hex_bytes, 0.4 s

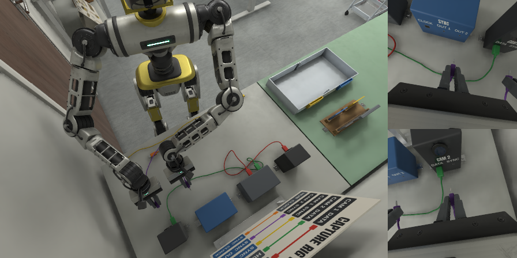R -177 846 42, 26 86 -43, -85 0 -52, 11. L -52 846 121, 27 87 -42, -85 0 -53, 11. Base. Camera 926, -2 91 40, 100 3 0

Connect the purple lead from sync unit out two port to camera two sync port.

800800800800800800FFF8027F6801800800800FFF8D27F37C6
